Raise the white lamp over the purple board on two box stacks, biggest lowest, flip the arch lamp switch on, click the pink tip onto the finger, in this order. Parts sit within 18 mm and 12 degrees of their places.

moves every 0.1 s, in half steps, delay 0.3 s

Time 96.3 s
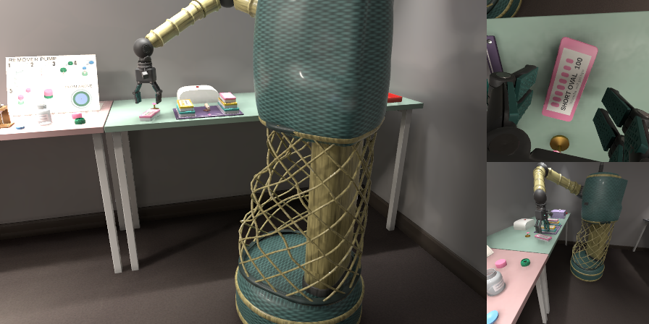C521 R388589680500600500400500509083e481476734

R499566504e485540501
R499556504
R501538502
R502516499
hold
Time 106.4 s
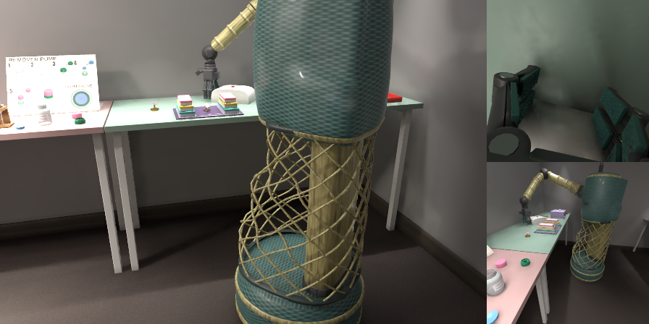C521 R454603780500600501534499594079e546470771

R571498488500522500500
R570498484500522498500e554484499
R568498482499522498500
R567498479498522500500
R561498480500520498500
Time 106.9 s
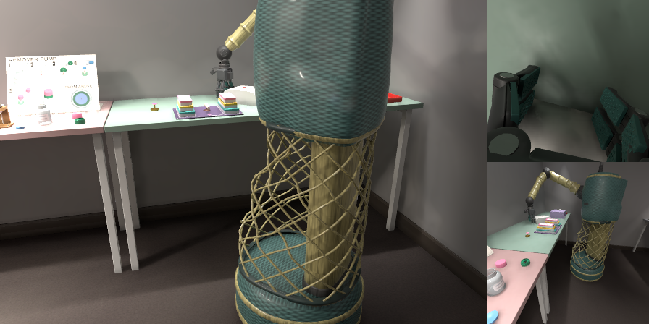C521 R473603778500600501553499585079e561465771

R552498480500516498500e536486494
R541498483500512498500e532492495
R530498487500510498500e521494497
R515498491e511496498
Re500498500
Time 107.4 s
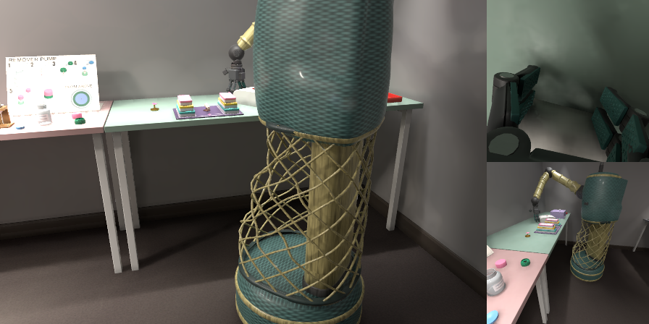C521 R489603773500600501567500574079e574461770

R500500498
hold
R500498500
R492494506
R486484513
R486456513500500500500
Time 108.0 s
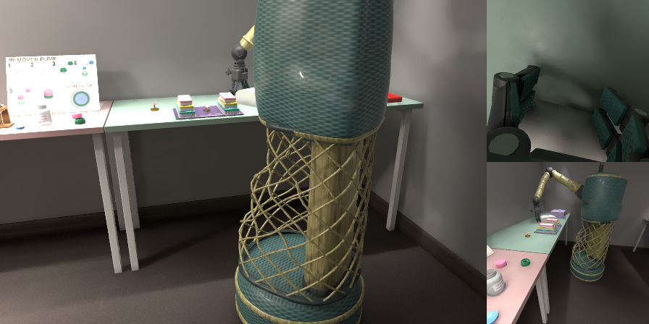C521 R492603772500600501570499572079e577460770

R492428506e532474485
R496408501e546468480
R498402500e547464476
R498406500e541468477
R498416500e534472479
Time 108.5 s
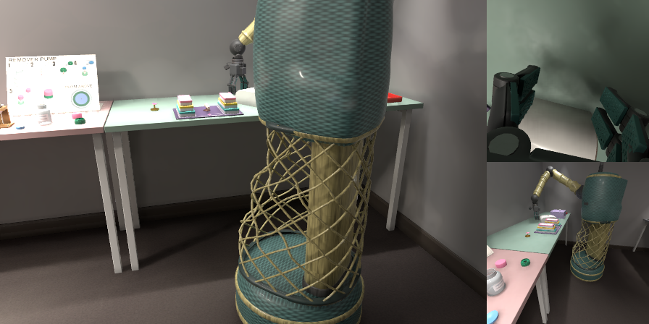C521 R490594775500600501570499572079e580457768

R498440500e522480485
R498462500e513488491
R498484500
hold
R500500500
